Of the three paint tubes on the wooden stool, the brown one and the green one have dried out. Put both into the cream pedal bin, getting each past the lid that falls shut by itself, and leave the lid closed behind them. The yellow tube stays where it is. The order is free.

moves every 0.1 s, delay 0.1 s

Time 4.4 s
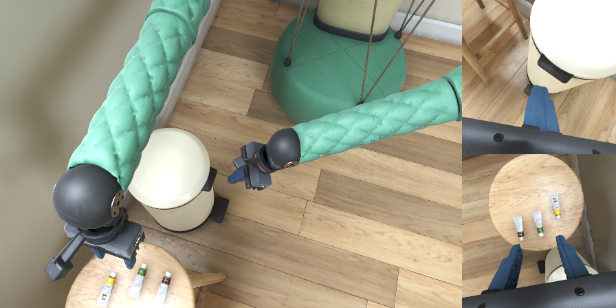C566 R448670273492596475405500532048e486623409 L500728331442581494489500599000e645632360

hold
L501498501
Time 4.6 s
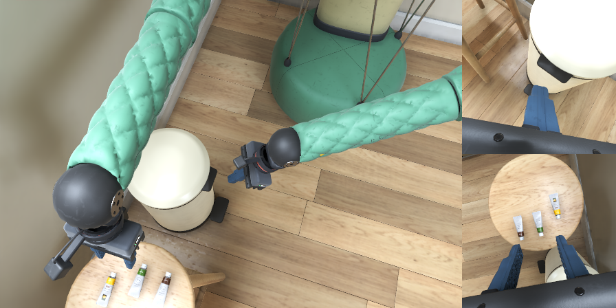C566 R448670273492596475405500532048e486623409 L500728331442581494489500599000e645632360

hold
L501499501
L501501501
Re502501492 L501503501e494504499
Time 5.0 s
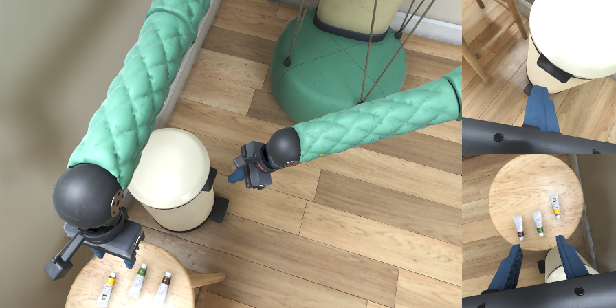C566 R448670273492596475405500532048e486623409 L500728331442581494489500599000e645632361

R501497501e501504492 L501506501e495507498
Re500506493 L501508500e495510499
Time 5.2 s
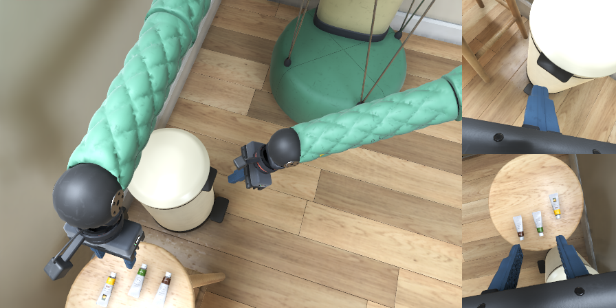C566 R448670273492596475405500532048e487625408 L500729331442581494489500599000e645634360

Re499506493 L500510500e494511500
Re499509492 L500513501e494514500
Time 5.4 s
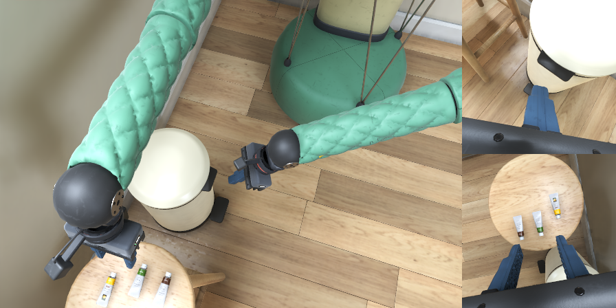C566 R448669273492596475405500532048e486627408 L500732331442581494489500599000e645636360

Re498510492 L501514501e495517500
Re498511492 L501516501e495518500
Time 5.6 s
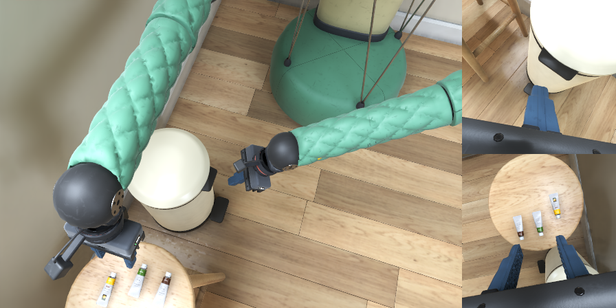C566 R448670273492596475405500532048e486630408 L500735331442581494489500599000e645640360

Re498513492 L501518501e495519500
R501497500e498513491 L500519500e494520500
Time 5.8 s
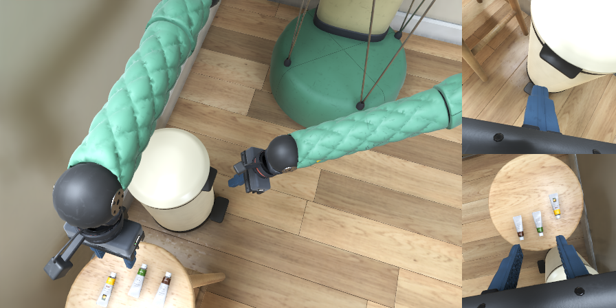C566 R448670273491596475405500532048e485634408 L500739331442581494489500599000e645644360

Re498513491 L501520500e494520500
Re498513491 L501520501e494521500
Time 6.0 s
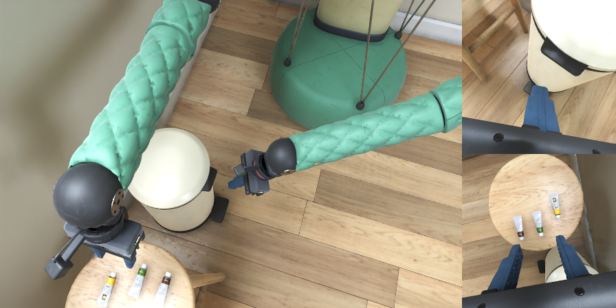C566 R448669273491596475405500532048e484638407 L500744331442581494489500599000e645648360

Re498513492 L501520501e494521501
Re498513492 L500521501e494521501
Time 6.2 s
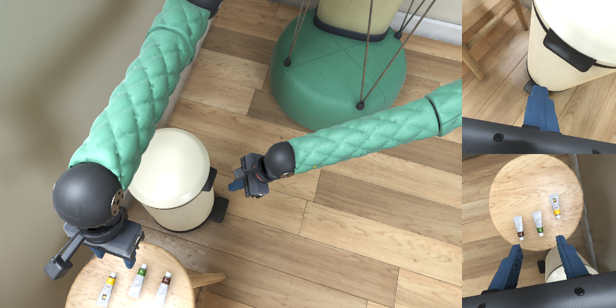C566 R448669273491596475405500532048e483641407 L500748331442581494489500599000e645653360

Re498513492 L500520501e494520500
Re498513491 L501520501e495521500
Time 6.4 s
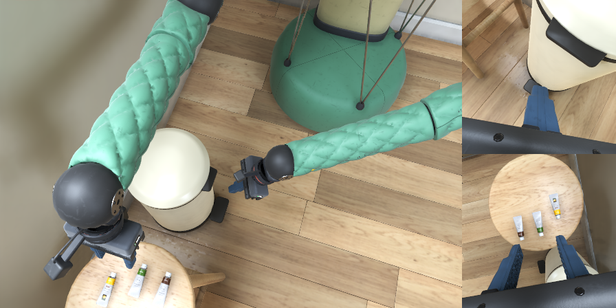C566 R448669273491596475405500532048e483645406 L500753331442581494489500599000e644658360

Re498512491 L501518500e496520500
R501498501e498513491 L501517500e496520500
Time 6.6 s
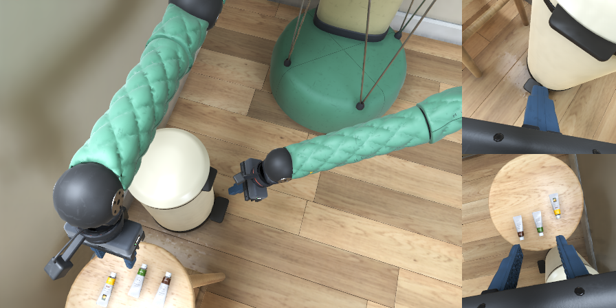C566 R448669273492596475405500532048e482648405 L500758331442581494489500599000e645662360

Re498512492 L500515500e496520499
Re498510492 L500514501e496517500
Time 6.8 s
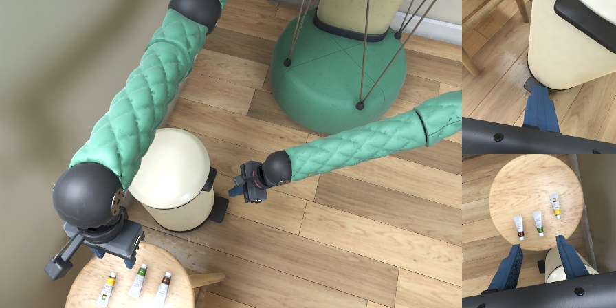C566 R448669273492596475405500532048e481651404 L500761331442581494489500599000e645666360

Re499507493 L500512501e495514500
Re500505493 L501509501e495510500
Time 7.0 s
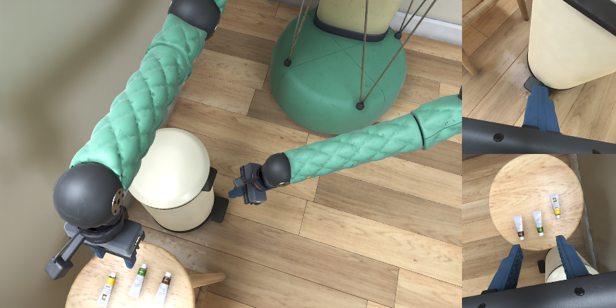C566 R448669273492596475405500532048e481654404 L500765331442581494489500599000e645669360

L501506501e495508500
R501499500 L501504501e495506501
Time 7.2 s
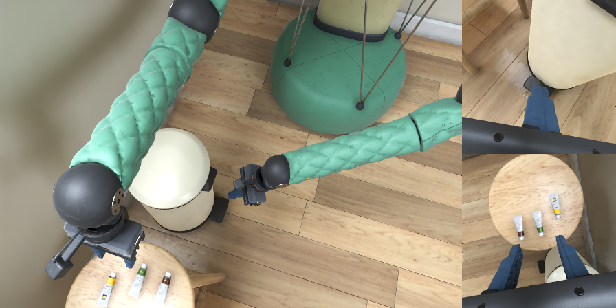C566 R448669273492596475405500532048e481655403 L500767331442581494489500599000e645671360

L500502500e494503501
hold
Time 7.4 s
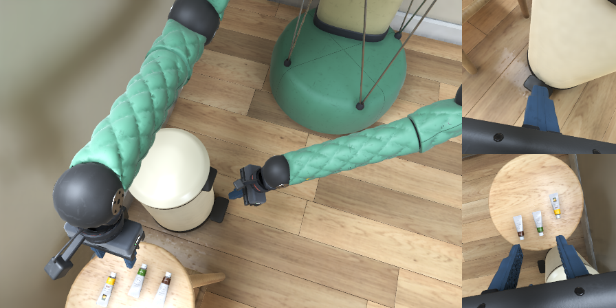C566 R448669273492596475405500532048e481655403 L500768331442581494489500599000e645672360

hold
hold
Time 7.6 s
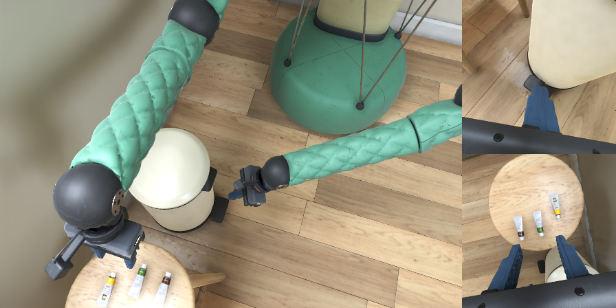C566 R448669273492596475405500532048e481655403 L500768331442581494489500599000e645672360

R501500501 L501500501
R501505501e501504496 L501505501e495506500
R501512501e501511496 L501512501e495514500
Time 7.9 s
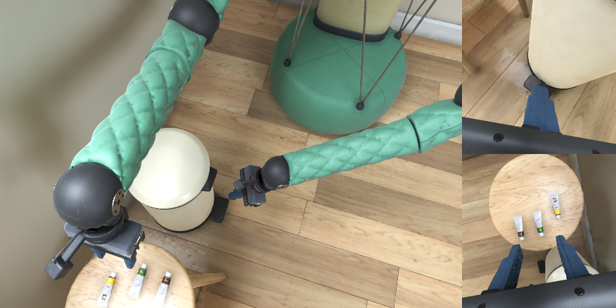C566 R448670273492596475405500532048e481656403 L500768331442581494489500599000e645673360

R501519500e501517496 L500519501e495520501
R500523500e502520497 L500524500e493522502
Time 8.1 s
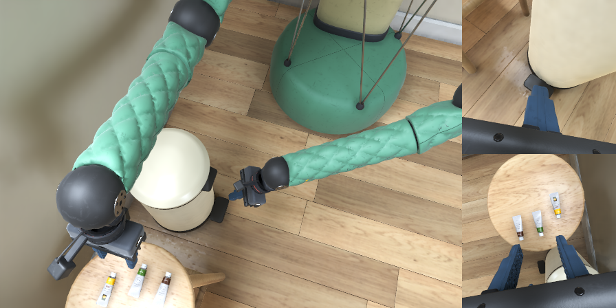C566 R448674273492596475405500532048e481660403 L500772331442581494489500599000e645677360

R500524501e502521497 L500525501e493522502
R501521501e502519497 L501521501e495521501
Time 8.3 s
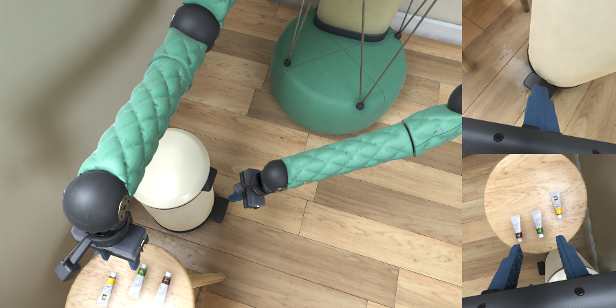C566 R448679273492596475405500532048e481665403 L500778331442581494490500599000e644682360

R501519501e501518496 L501519500e495521501
R501518500e501518496 L501519500e495520501
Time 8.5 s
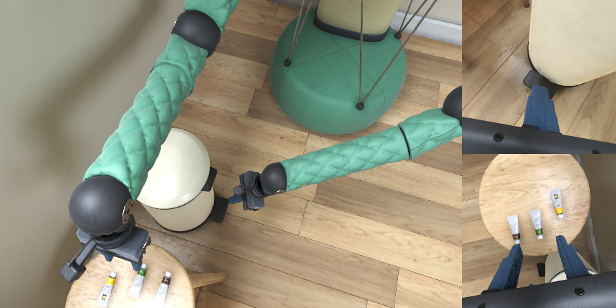C566 R448684273492596475405500532048e481670403 L500783331442581494489500599000e644686361

R501519500e501518496 L500519501e495520501
R501519500e501518496 L500518501e495520500
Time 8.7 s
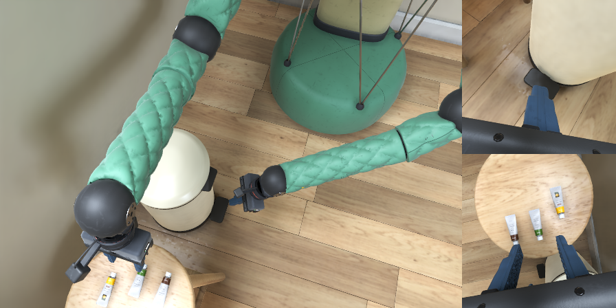C566 R448690273492596475405500532048e481674403 L500788331442581494489500599000e644690361

R501518501e501519496 L500518500e496521500
R501518501e501519496 L500519500e496521500
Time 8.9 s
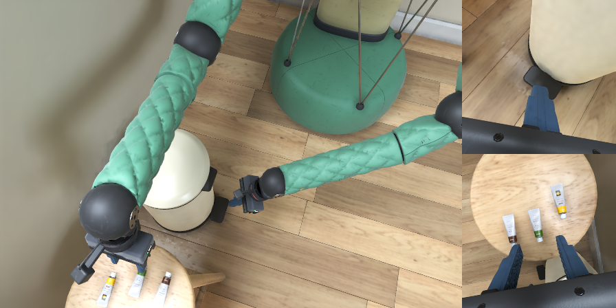C566 R448693273492596475405500532048e481679403 L500791331442581494489500599000e644695360

R501518501e501519496 L500519501e496521501
R500518501e501519496 L500519501e496521501
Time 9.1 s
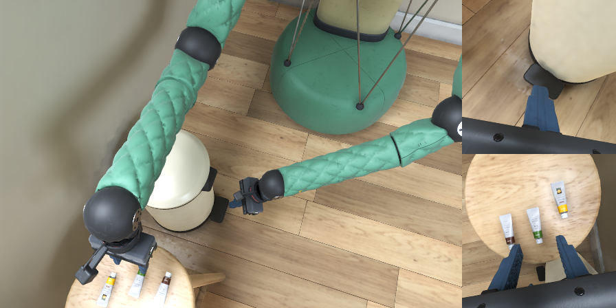C566 R448697273492596475405500532048e481683403 L500796331442581494489500599000e644699360

R500515500e501518496 L501515500e498520499
R501509500e500513495 L501508500e499516499
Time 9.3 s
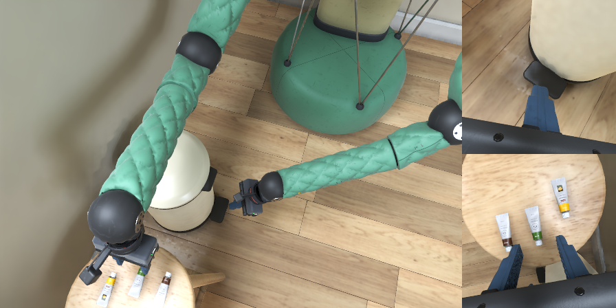C566 R448702273492596475405500532048e481687403 L500801331442581494489500599000e644704360

hold
L500499501
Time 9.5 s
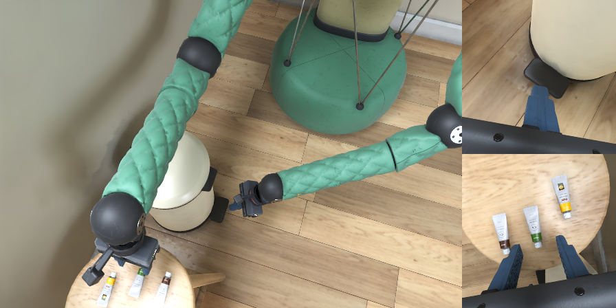C566 R448703273492596475405500532048e480689403 L500802331442581494489500599000e645706360

hold
hold
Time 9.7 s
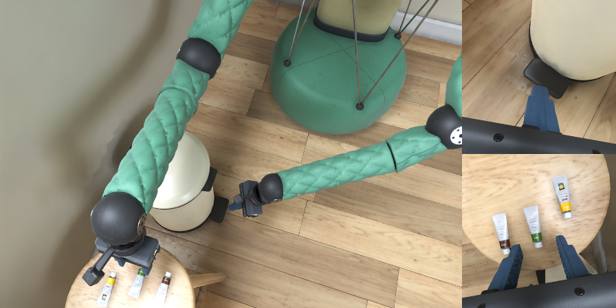C566 R448703273492596475405500532048e480689403 L500801331441581494489500599000e645706360

hold
R501507499503500499500 L492506503
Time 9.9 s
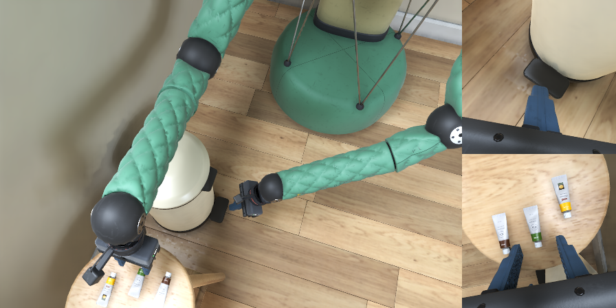C566 R448703273492596475405500532048e481689403 L500802331442581494489500599000e645706360

R501515497505500498500 L483513505
R502521495507499498500 L478518507
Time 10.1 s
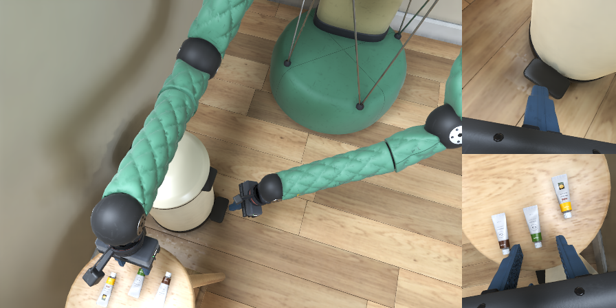C566 R448707272493597479405500532048e481688401 L497805332441581494490500599000e640706362

R502521495507499498500 L478519506500500500500
R502517496506500498500 L483518505
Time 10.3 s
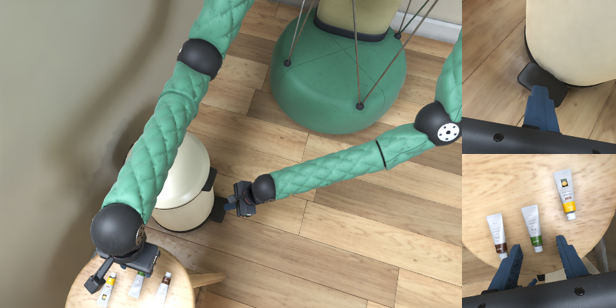C566 R448711271494598483405500531048e482686399 L493808333442581494490500599000e633707365

R502513498505500498500 L488514504
R502507498 L494510502
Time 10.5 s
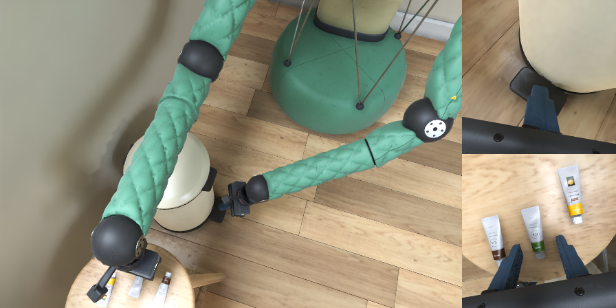C566 R448714270496599487405500531048e483684397 L490812333442581494490500599000e628707367

R501503499 L496507502
R500500500
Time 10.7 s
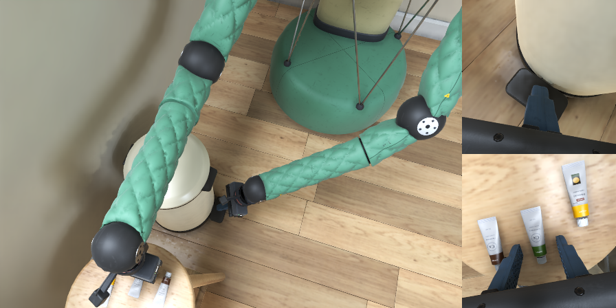C566 R448716270497599488405501531048e483684396 L489815334441581494490500599000e625707368

hold
hold
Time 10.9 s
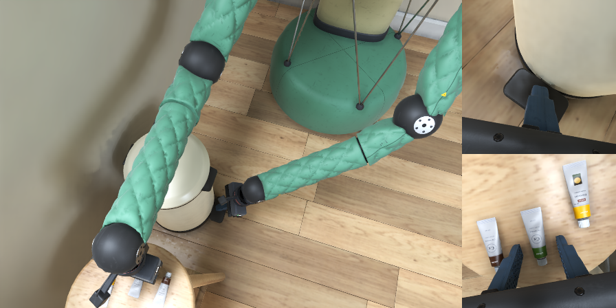C566 R448716270497599488405501531048e483684396 L488815334442581494490500599000e625707368

R501498500500500500466
hold
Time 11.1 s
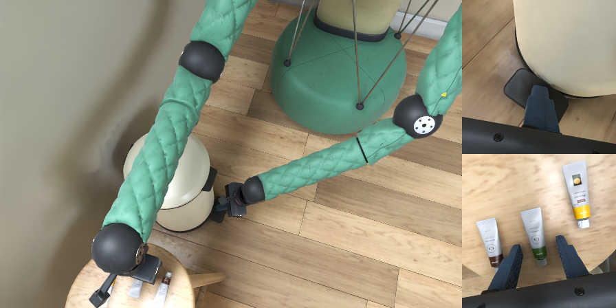C566 R448716270497599488405501531048e483684396 L488815334442581494490500599000e625707368

hold
hold
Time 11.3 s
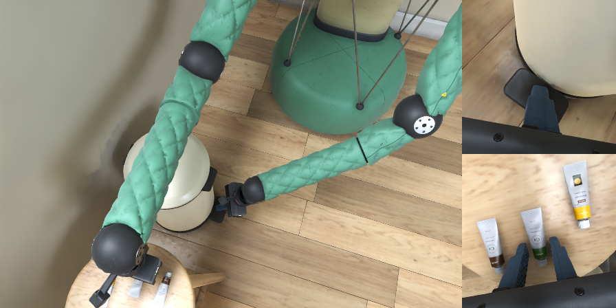C566 R448716270497599488405501531020e483684396 L488815334442581494490500599000e625707368

R500496501
R500489501497500501492
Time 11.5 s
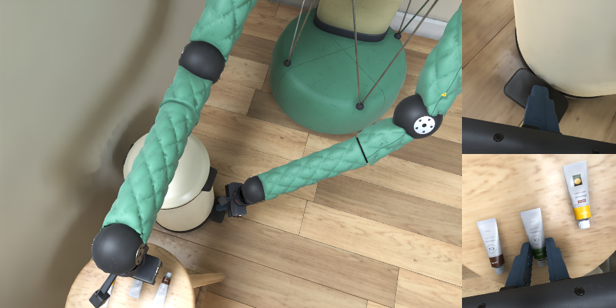C566 R448716270497599488405501531020e483684396 L488815334442581494490500599000e625707368

R501481501494500503500
R501474501491500503500
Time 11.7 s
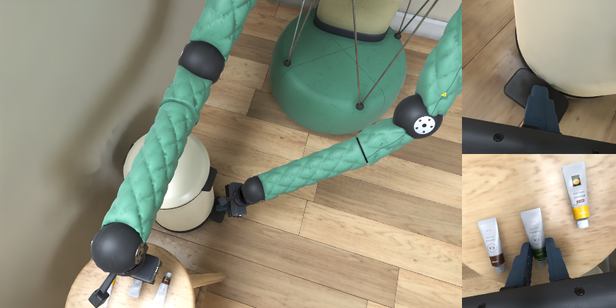C566 R448714270496599486405501531019e482685398 L488815334442581494490500599000e625707368

R501472501490500503500
R501481501494500502500
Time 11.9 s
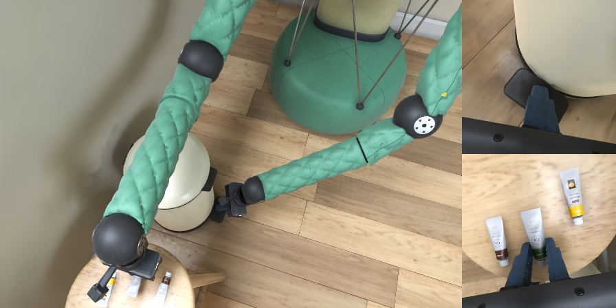C566 R448708270494598479405500531019e482687400 L488815334442581494490500599000e625707368

hold
hold
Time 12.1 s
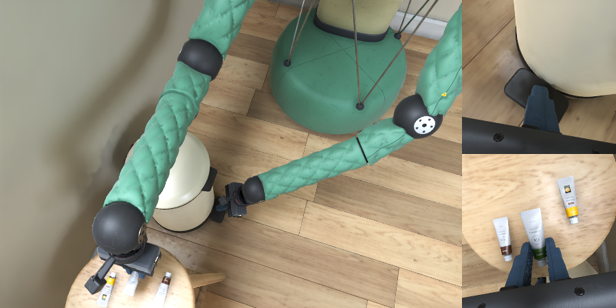C566 R448705270492597475405500531019e482688401 L488815334442581494490500599000e625707368

hold
hold
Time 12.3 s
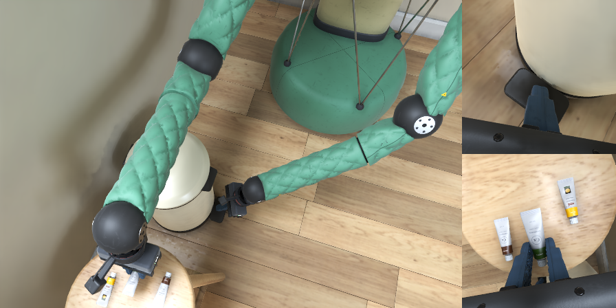C566 R448706270492597476405500531019e482688401 L488815334442581494490500599000e625707368

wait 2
R501497500 L500497500
hold
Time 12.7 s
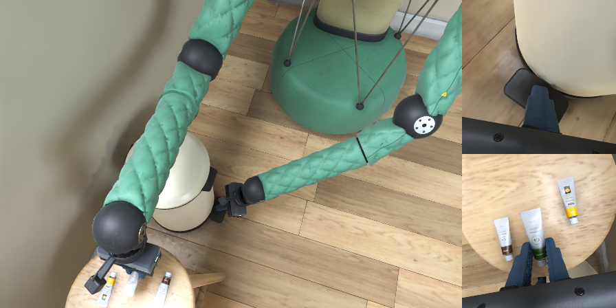C566 R448706270492597476405500531019e482688401 L488815334442581494490500599000e625707368

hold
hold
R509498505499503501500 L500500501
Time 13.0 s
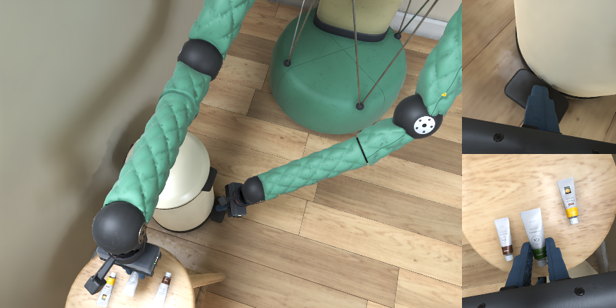C566 R448705270492597476405500531019e482687401 L488815334442581494490500599000e625707368

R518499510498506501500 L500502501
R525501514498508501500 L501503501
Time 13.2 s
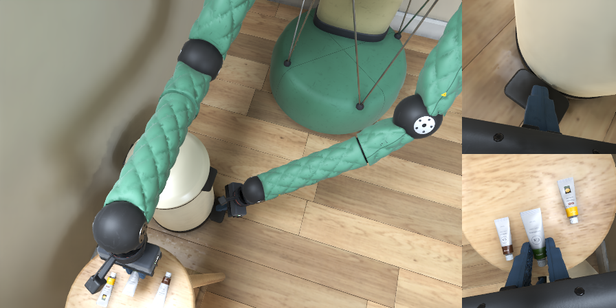C566 R451705271491596475406500534019e483691403 L488816334442581494490500599000e624707368

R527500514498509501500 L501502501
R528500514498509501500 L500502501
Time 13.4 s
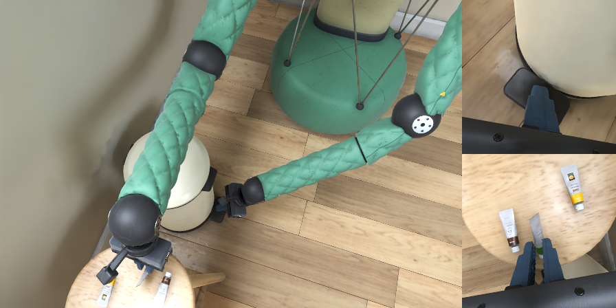C566 R457706275488596474409500541012e486695405 L488817334441581494489500599000e624707369

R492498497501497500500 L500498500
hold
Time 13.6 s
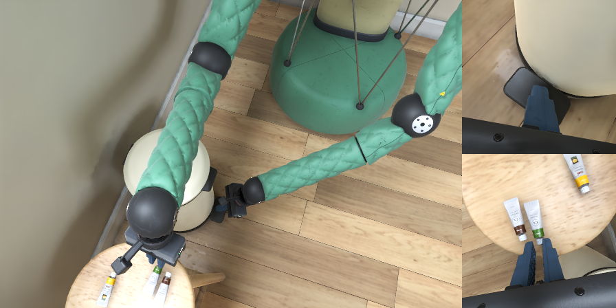C566 R461706276487595473410500544012e487696406 L488817334441581494490500599000e624707369

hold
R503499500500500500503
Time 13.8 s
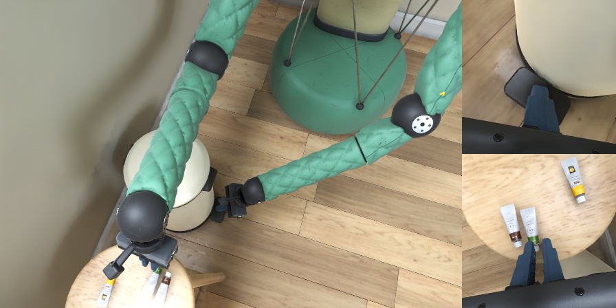C566 R455706274489596475408500538012e485694405 L488817334442581494490500599000e624707369

R500495500
R502498502500500500512
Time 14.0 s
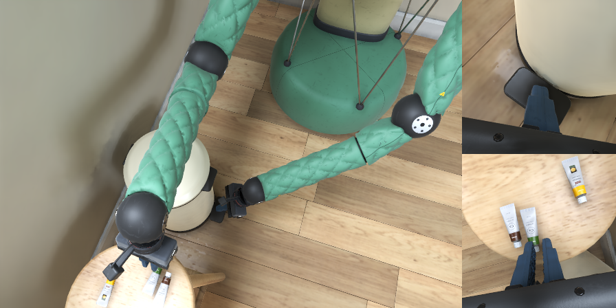C566 R456706274489596474408500539012e485693404 L488817334442581494490500599000e624707369

R505501505502500499500
R509504506503500498500
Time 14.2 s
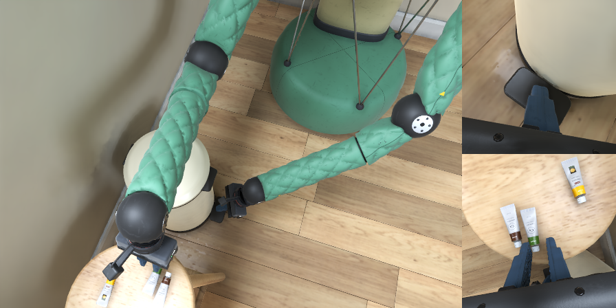C566 R456706274489596475408500539024e485694405 L488817334442581494490500599000e624707369

R510507507504501498500
R509510506505501498500
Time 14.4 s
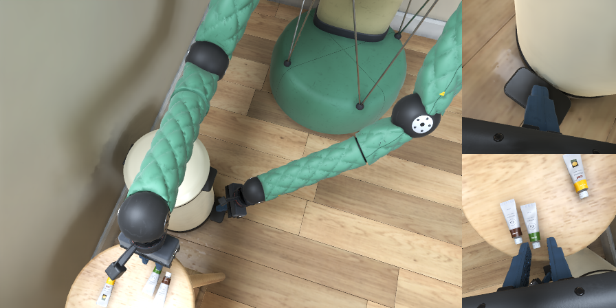C566 R458707275491597477408500539024e486695405 L488817334442581494490500599000e624707369

R505512503505500498500
R502512500504500498500
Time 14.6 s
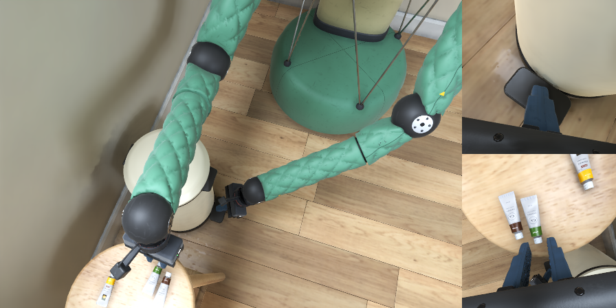C566 R459710276492598481408500540024e487694404 L488817334442581494490500599000e624707369

R501510500503501499500
R501507500502501499500
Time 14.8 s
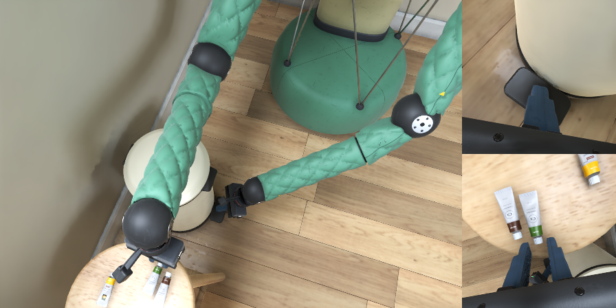C566 R459713276493598484408500540024e488694404 L488817334442581494490500599000e624707369

R500504500501500500500
R500501499
